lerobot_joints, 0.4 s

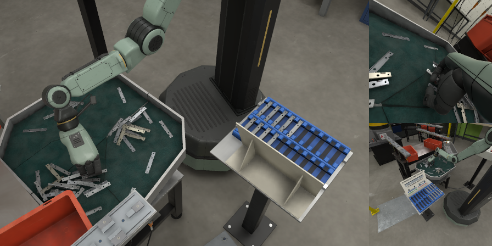R joints -16 35 57 38 -82 -78, 642 294 -2, 0 3 -100, -3 100 3, 5, tips 22 38 129, 24 74 130, 8 52 89, -13 48 80. Torso joints 452. Base. Camera 620 923 1010, -26 -52 -81, -89 45 -1
{"j1.pos": -15.8, "j2.pos": 35.1, "j3.pos": 56.8, "j4.pos": 37.7, "j5.pos": -82.5, "j6.pos": -77.8, "grip.pos": 5, "thumb_x.pos": 22.0, "thumb_y.pos": 38.4, "thumb_z.pos": 128.6, "index_x.pos": 23.9, "index_y.pos": 73.7, "index_z.pos": 130.3, "middle_x.pos": 8.3, "middle_y.pos": 52.1, "middle_z.pos": 89.1, "ring_x.pos": -13.4, "ring_y.pos": 48.5, "ring_z.pos": 79.8, "t1.pos": 452.4, "forward.pos": 0.0, "left.pos": 0.0, "turn_left.pos": 0.0}

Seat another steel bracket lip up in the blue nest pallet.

{"j1.pos": -15.8, "j2.pos": 35.1, "j3.pos": 56.6, "j4.pos": 37.7, "j5.pos": -82.3, "j6.pos": -77.9, "grip.pos": 0, "thumb_x.pos": 22.0, "thumb_y.pos": 44.4, "thumb_z.pos": 128.6, "index_x.pos": 23.9, "index_y.pos": 69.7, "index_z.pos": 130.3, "middle_x.pos": 8.2, "middle_y.pos": 52.1, "middle_z.pos": 89.2, "ring_x.pos": -13.3, "ring_y.pos": 48.5, "ring_z.pos": 79.9, "t1.pos": 452.2, "forward.pos": 0.0, "left.pos": -0.1, "turn_left.pos": 0.0}
